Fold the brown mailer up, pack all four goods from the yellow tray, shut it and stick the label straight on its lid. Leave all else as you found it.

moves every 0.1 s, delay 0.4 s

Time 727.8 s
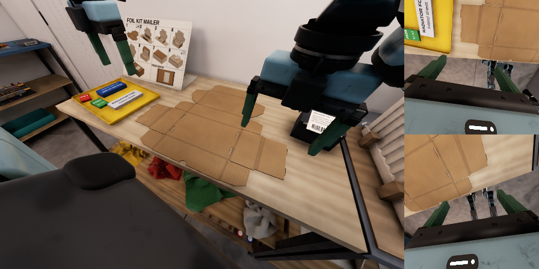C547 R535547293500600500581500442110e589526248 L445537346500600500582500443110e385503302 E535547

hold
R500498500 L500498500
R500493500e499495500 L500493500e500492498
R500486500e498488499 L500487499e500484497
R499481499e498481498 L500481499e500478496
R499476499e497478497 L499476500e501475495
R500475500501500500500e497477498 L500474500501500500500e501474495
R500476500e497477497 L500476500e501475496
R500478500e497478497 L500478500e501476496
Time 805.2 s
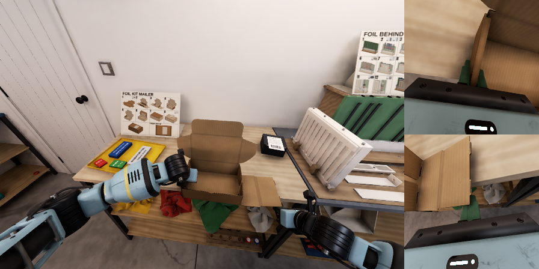C535 R577642321488571569599516501000e634592225 L485636349507589544599499486009e411592292 E505535

R492474501493504496533
R491476502492504495500
R488479501492504496526
R485482502493504496500
R482485502494503496519
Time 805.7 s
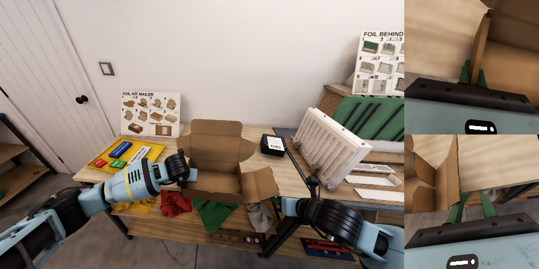C535 R575626321494576564599512495046e634589232 L484636350506590544599500487009e411592292 E505535

R480488502494503497500
R478492502493503497500
R472493508493502498500e477494538
R466494515494501500490e477484542
R466498520495500501500e478482538
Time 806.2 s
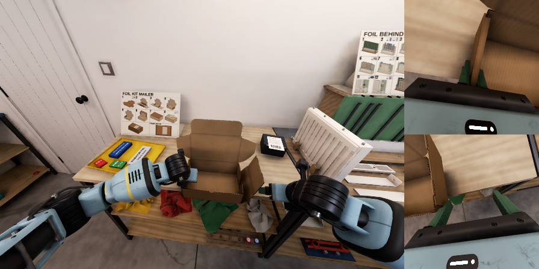C535 R567615321504584554599503488094e627592248 L484636350506590544599500487009e412592292 E505535

R470505523495500501476e479484532
R471513528e477491526
R473519532498501502500
R479526533
R491526534500501502484 L508511496502508497494
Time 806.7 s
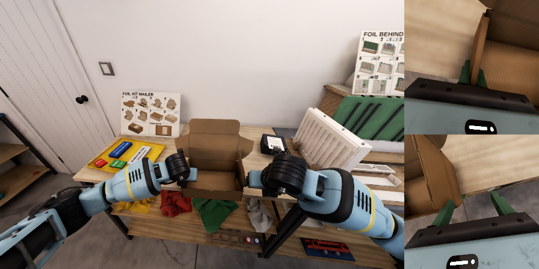C535 R552612327508589545599499486073e615588268 L484636350504590544600500490009e412592293 E505535

R499529524 L505511496502506497495
R503537516500502500486 L505511497502506497495
R504546513
R501503504499500500500 L501503504499500500500
R502502503498500499500
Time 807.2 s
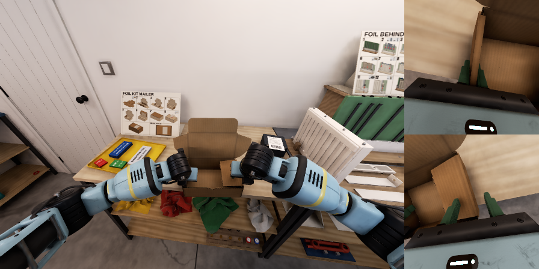C535 R542619341505590544599501487052e605586277 L483637351501590544600503491010e413592293 E505535

hold
R500503501501501498500
hold
hold
hold
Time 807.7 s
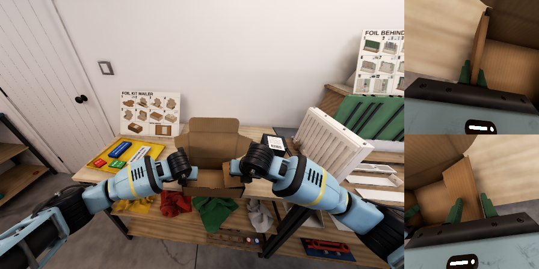C535 R540620342500590544599506489042e604586276 L483636350501590543600502493009e413592292 E505535

R502500503499496497513 L500505499
R504499508499493495520 L500508499
R504500517499495496500 L499511499
R503504522 L499513499
R501510517 L499513499501501501500
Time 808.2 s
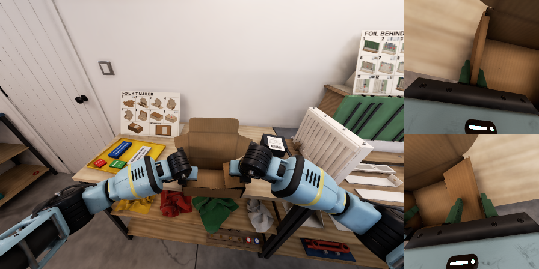C535 R540620343501589545599504489042e604586277 L483636351501590543600502493009e414592293 E505535

R500517510501501500490
R501524505500501499500
R504531504500501498486
R505538504499502497500
R504536504499502497483
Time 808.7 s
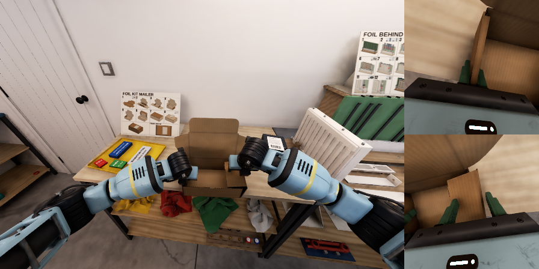C535 R541621351501590544600501496062e602584280 L483637352501590543600502493009e414592294 E505535

R500515502
R504504500500500499486e501503495
R507499500501500500500
R504497500502500500495
R504497501
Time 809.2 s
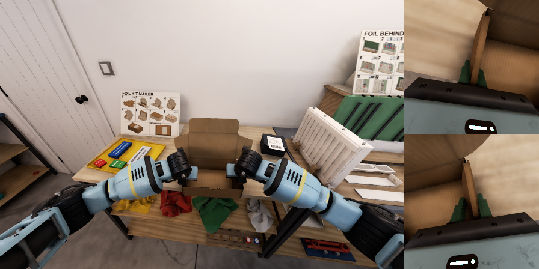C535 R540634351502590544600500495026e599588278 L483636351501590543600502493009e414592293 E505535

R502496502
hold
R502497501
hold
hold
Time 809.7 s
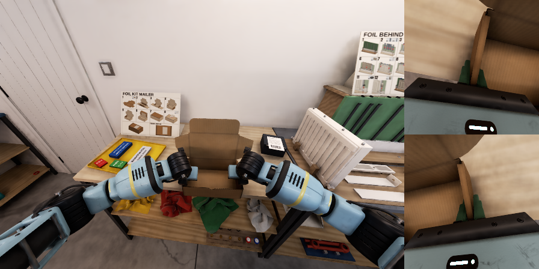C535 R543634351503589545600499495010e601590277 L484637352502590543600501492009e414592293 E505535

hold
R502505502
R502511502
R502513501
R502515500
R502516500
R502517500
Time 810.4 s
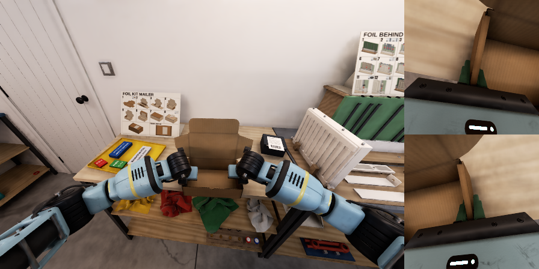C535 R543634352504589545600499494009e601590277 L484637352502590543600501492009e414592293 E505535

R502517500
hold
hold
R502515501
hold
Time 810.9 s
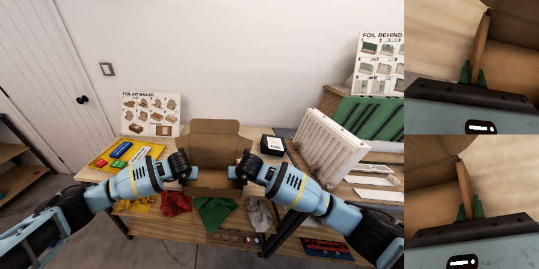C535 R543637352503589545600499494010e600590278 L484637352502590543600502492009e414592294 E505535

hold
R502509501502499500495 L499508500
R502503501502499500495 L499504500
R502500502502499500495 L499501500
R502498502 L498499500
R502495501 L498496500
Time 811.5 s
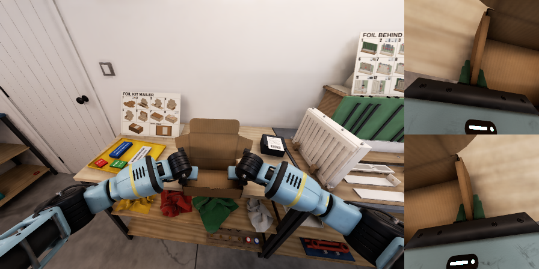C535 R543637352503590544600499494010e600590278 L484637352502590543600502492009e414592294 E505535

R501494500 L498495499
R501496500 L498498499
hold
hold
hold
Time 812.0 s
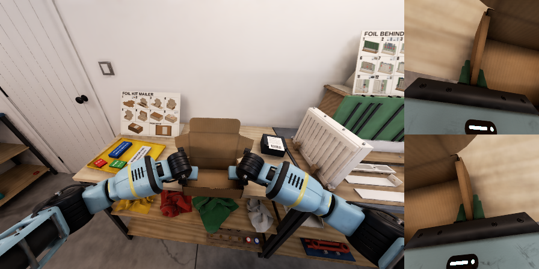C535 R543635351503589545600499494009e601590276 L484635351501590544600502493009e414591293 E505535

B505504499
B515512498
B525520497
B533526497
B538530496
R501500501 L498502500 B539530496
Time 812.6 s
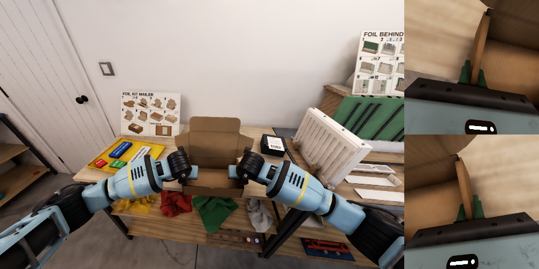C535 R543634351503589545600499494009e601589278 L484634351501590544600502493009e413591294 E505535

B537529496
B532525496
B524519497
B514511498
hold
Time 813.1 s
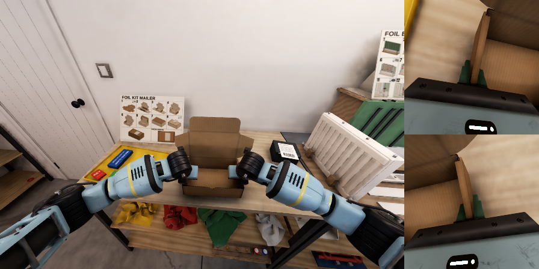C535 R543635351503589545600499494009e601589277 L484635351501590544600502493009e414591293 E505535

hold
hold
hold
hold
hold
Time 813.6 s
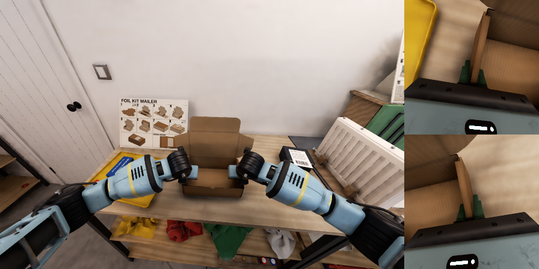C535 R543635351504589545600499494009e601589276 L484635351502590544600502493009e414591293 E505535

hold
R500501494500500500500 L500501495500500500500
R499502490 L499502490
R499504488 L498504488
R499504489 L499505489
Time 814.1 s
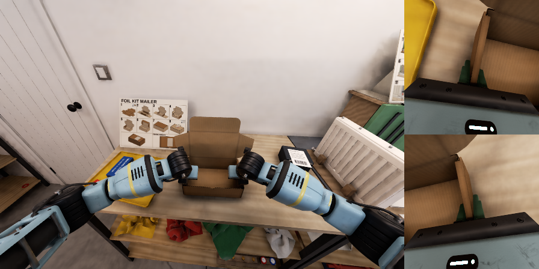C535 R543635351503589545600499494009e601589277 L484635351501590544600502493009e414591293 E505535

R500505493 L500505493
R500504498500500500515 L500504498500500501515
hold
hold
hold
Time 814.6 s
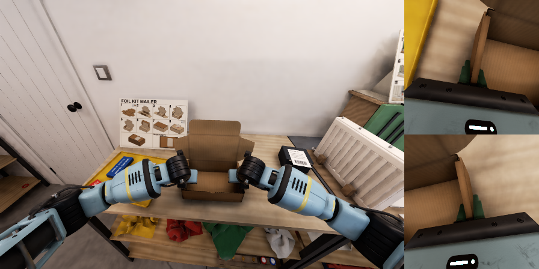C535 R542636347504589545600499494009e603591275 L483636347502590544600501493009e412592292 E505535

R500501498 L500500498
R499487491 L500486491
R499470483 L499468484501500500507
R501455481500502501500 L493455481500501500500
R504454483497505503504 L484454480497501500531
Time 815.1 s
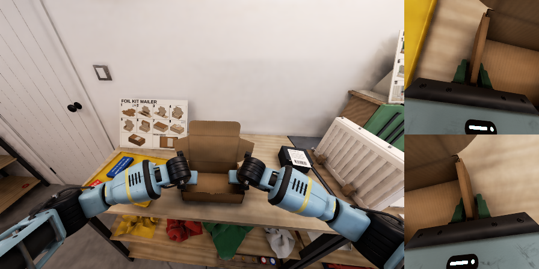C535 R542636346503589545600499494024e603591275 L483637346501590543600502493024e412593292 E505535

R509462492492514508500 L468463489493502500500e474484496
R514471501487524512503e497493506 L453476498490503500540
R516475506485528514500e495493507 L446486506488503500500
R516476507484528515503e501482508 L446491511488503501500
R517476508484528515500e507472508 L449501519487504501500
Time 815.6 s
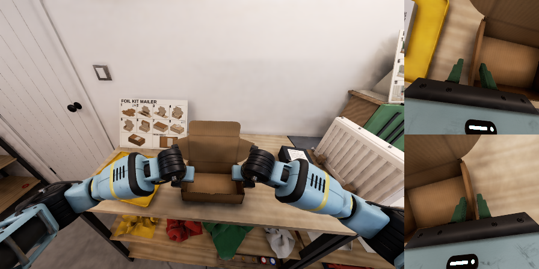C535 R543619339503590543600501491028e607585276 L480620338502591542600502492045e407586294 E505535

R517476508485528515503e507473506 L453512527487504502500
R516476509485528515500e507476504 L455517532487503502500
R516474510485528515503e505478504 L457517531488503502500
R515476511485528514500e501484504 L463515526490503502500
R514476515485528514500 L472510520493502502500
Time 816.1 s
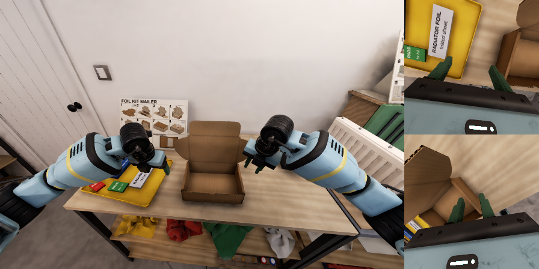C535 R551605341493598518580516442034e608576279 L453613342503598522599500486085e390578287 E505535

R512477524485528515500 L485506510
R510479534485527515500 L496502503499501501500
R507482536487524513500
R505486531490520510500
R503493518495512505500
